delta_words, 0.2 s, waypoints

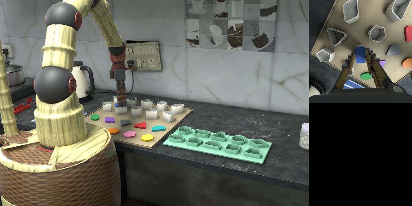R -200 639 1748, 0 100 -1, 21 -1 -98, 36. Camera 709, -2 35 94, 100 5 0

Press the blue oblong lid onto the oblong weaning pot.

R right 6 up 35 near 5 cw 1 close 10
